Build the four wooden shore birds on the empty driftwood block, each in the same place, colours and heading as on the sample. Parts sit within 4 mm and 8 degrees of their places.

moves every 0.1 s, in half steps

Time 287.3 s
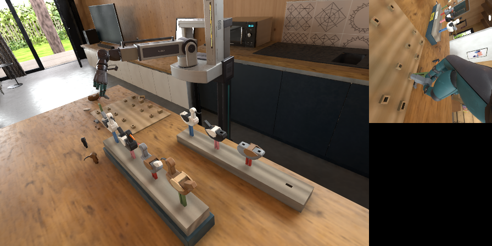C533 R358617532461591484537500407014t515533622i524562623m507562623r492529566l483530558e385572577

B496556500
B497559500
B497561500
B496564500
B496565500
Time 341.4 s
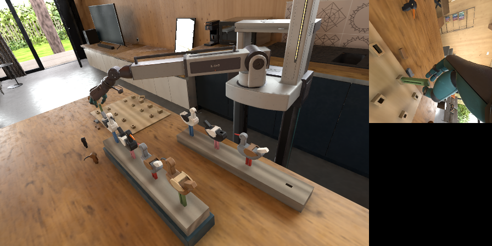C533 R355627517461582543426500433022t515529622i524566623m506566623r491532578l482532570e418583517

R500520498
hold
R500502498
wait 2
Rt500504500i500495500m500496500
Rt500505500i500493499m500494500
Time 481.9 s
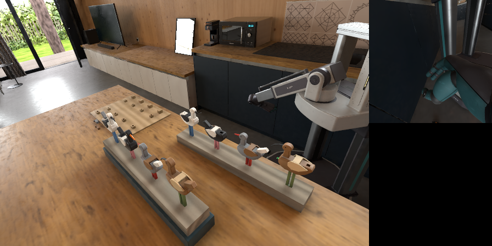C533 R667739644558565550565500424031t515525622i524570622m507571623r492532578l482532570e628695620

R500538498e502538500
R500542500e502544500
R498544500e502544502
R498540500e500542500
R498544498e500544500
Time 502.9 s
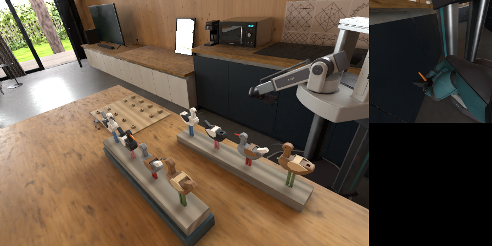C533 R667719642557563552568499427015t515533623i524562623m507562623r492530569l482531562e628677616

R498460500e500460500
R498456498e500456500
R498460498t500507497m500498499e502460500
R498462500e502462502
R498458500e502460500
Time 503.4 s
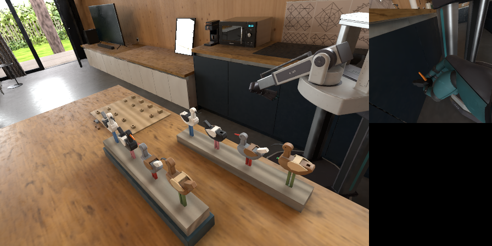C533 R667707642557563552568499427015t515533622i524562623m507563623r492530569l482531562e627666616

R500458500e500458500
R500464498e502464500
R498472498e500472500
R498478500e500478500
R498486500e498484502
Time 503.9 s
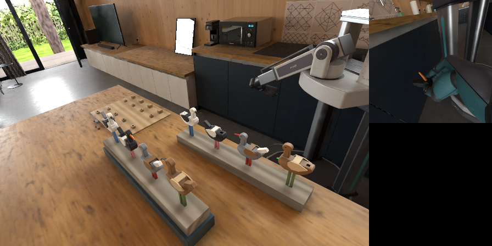C533 R667699642557563552568499427015t515533622i524562623m507563623r492530569l482531562e628657616

R498494500
hold
hold
hold
Rt501506499
B501495504
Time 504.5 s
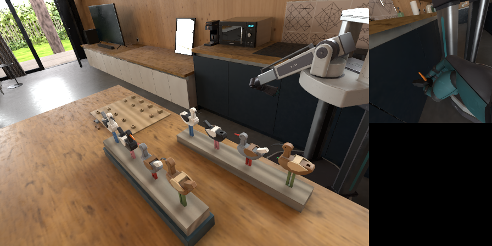C533 R667699642557563552568499427015t515533622i524562623m507563623r492530569l482531562e627656616

B504488510
B507480518
B510472525
B513465531
B516459538
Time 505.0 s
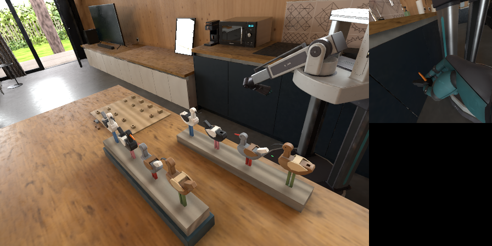C533 R652699651553563557574499432015t515533622i524562623m507563623r492530569l482531562e614656623

B518453544
B520448548
B523443553
B524440556
Rt502506498 B524438557
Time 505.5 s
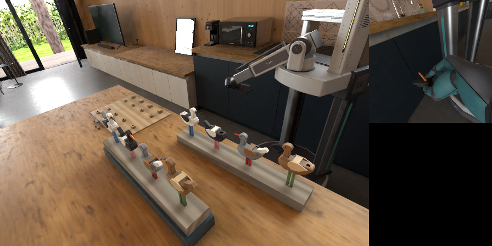C533 R612699668541563565585499447015t515533622i524562623m507563623r492530569l482531562e580656633

B525435559
B526435560
B526435560
B524439557
B524440556
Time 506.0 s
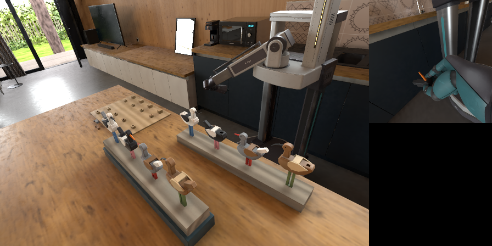C533 R566699679527563572594499466015t515533622i524562623m507563623r492530569l482531562e538656638

B522443552
B520448548
B518453543
B516458538
B513466532
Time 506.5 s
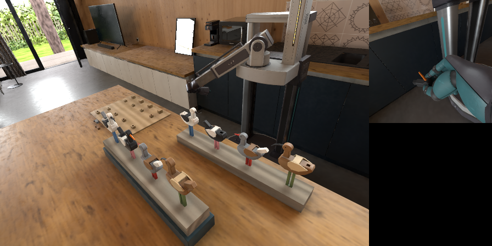C533 R521699679512563576599499485015t515533622i524562623m507563623r492530569l482531562e506656634

B510473525
B507480518
B504488511
hold
hold
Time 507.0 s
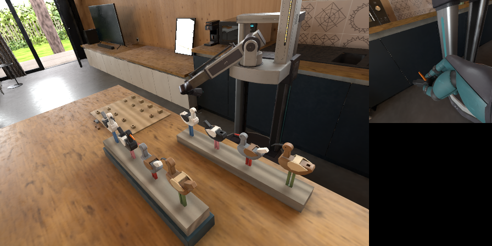C533 R507699678508563577600499491015t515533622i524562623m507563623r492530569l482531562e495656632

hold
hold
R478490493504498506500
R455478485509498515500
R435466478513498523500
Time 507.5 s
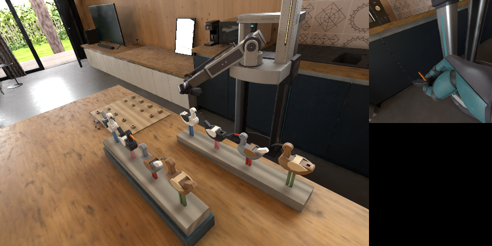C533 R503697676504561579600504492015t515533622i524562623m507563623r492530569l482531562e492654630

R422460473514496529500
R414454466514494533500
R412452460514494533500t501507498i499497499m499497499r500500498
R417452456514496533500t501508497m499496499r500500497l501500500
R417450452512496535500i499495499l501500499
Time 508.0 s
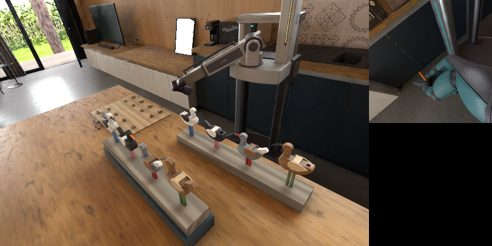C533 R479684667485549586594534497015t515533622i523563623m506563623r492530569l483531561e481642618

R421448447510496535500m500496499r500500496
R424448443510496535500l501500499
R428448439508496537500
R430448435506496536500
R434448432504496534500
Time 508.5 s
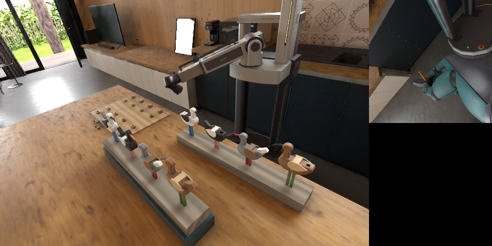C533 R458669652469534589578563503014t515533622i523562623m506562623r492530566l483531559e473628603

R437446428504498536500
R443446424502498536500
R445446420500498536500
R451446419500498534500
R456446415498498534500
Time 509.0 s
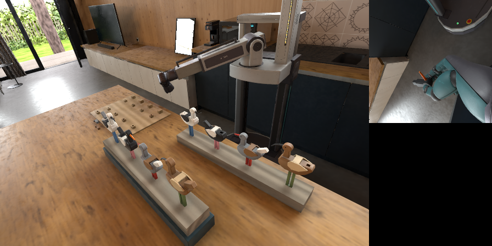C533 R442654631459521589552585504014t515533622i523562623m506562623r492530566l483531559e469615585

R462448413496498534500
R466448412494498534500
R470448410492498534500
R476448406492500534500
R480448404490500533500
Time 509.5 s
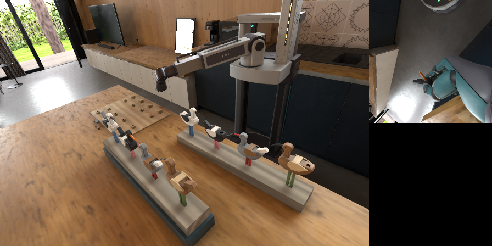C533 R433639606453513588523597498014t515533622i523562623m506562623r492530566l483531559e471602566

R486450405488498531500t500508498
R492452401486500531500
R497452400484500531500
R503454400484500529500
R509454400482500529500
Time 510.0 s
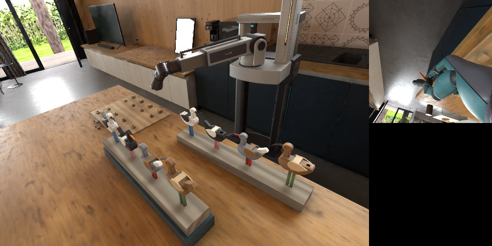C533 R431626579450511586493599484014t515533622i523562623m506562624r492530566l483531559e478591547

R514456403480500527500
R519456401480502527500
R525460401478502525500
R529462402476502522500
R534464404476502522500
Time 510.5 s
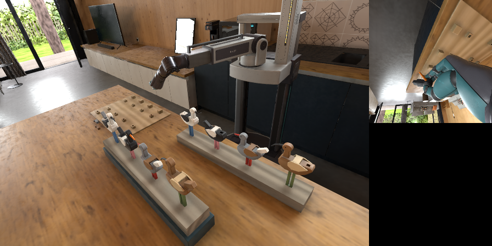C533 R438614551449516585470589465014t515533622i523562623m506562624r492530566l483531559e490580530

R540466406477502521500
R546466407475502518500
R548468409473502518500
R552472411473502516500
R558472414473504514500
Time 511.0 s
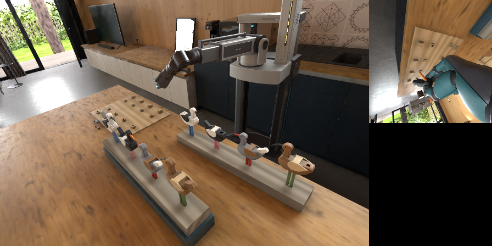C533 R451605526447527580454570446014t515533622i523562623m506562624r492530566l483531559e506572516

R560476416471504512500
R562478416471504512500
R566480418471504510500
R567480420471504508500
R567482420472504506500
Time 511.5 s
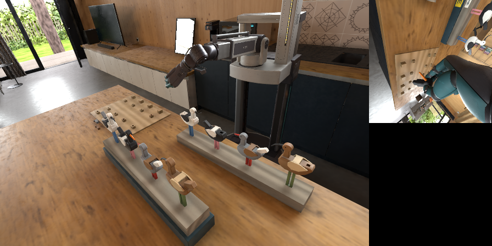C533 R469599502446542573445548432014t515533622i523562623m506562624r492530566l483531559e524565504

R567484420472506504500
R569486420472506502500
R569486422472506502500
R569488424474506500500
R569488422474504500500
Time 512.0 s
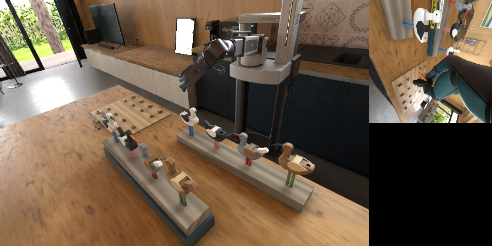C533 R489596480449559562440527425014t515533622i523562623m506562624r492530566l483531559e541560492

R567488420476504498500
R567488420476506496500
R567490420476506496500
R569490420478506497500
R567490420478506497500
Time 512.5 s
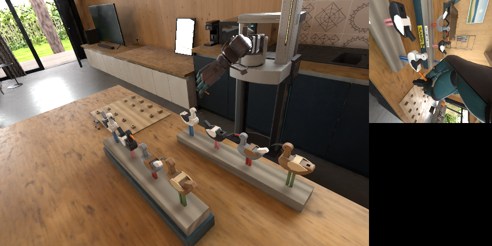C533 R509593457453572551436511424014t515533622i523562623m506562624r492530566l483531559e556556478

R567490420480506495500
R567490420480506495500
R567492422482506495500
R563492430484504495500
R554492439486504495500
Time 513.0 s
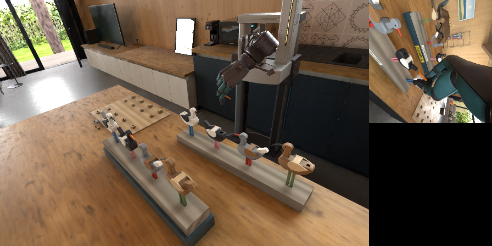C533 R528591435458582540432501427014t515533622i523562623m506562624r492530566l483531559e570552462

R543494453488504495500
R530498466492502497500
R515498481496500498500t500506498i500497499
Rm500497499r499500500l501500502
Rr500500501
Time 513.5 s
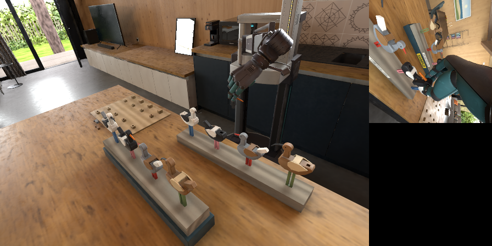C533 R536590427461585536430498428015t515533622i524562623m506562624r492530566l483531559e576551455

Rl501501503
Rr500500501
hold
R496500500
R494502500
hold
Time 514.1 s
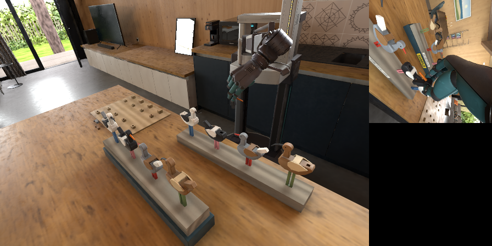C533 R536590427461585536430498428015t515533622i524562622m507562624r492530569l483531561e576551456

hold
hold
R492504495
R485508487
R476516476502502502500t501506499
R468524466502502504500
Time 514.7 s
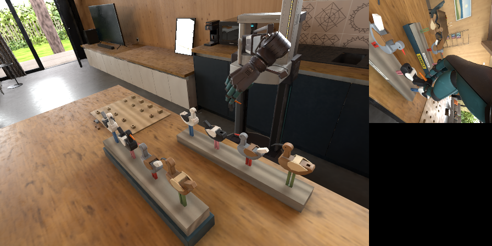C533 R533592424460584537430498429015t515533622i524562622m507562624r492530569l483531561e574553452

R459530455502502504500
R455532453504502504500
R459534459504502504500
R468534468t502508498r499500499
R481534481500500502500t501507498r499500498l501500500
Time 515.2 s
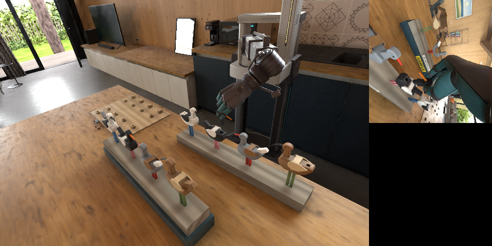C533 R523601413458582540428498430015t515533623i524562622m507562624r492530569l483531562e566562439

R494528496
R498518502r500500498
Rt501506498
Rr500500499l501500501
hold
hold
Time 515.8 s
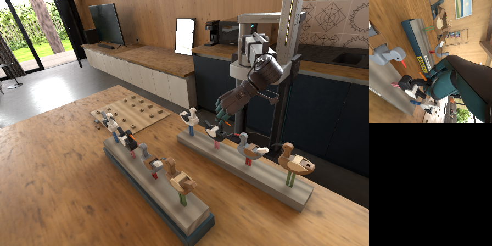C533 R522605412458581540429497430015t515533623i524562622m507562624r492530568l483531561e566565438

hold
R498500502502500498500
R498504502504500494500
R498506502
R498508502502500498500
hold
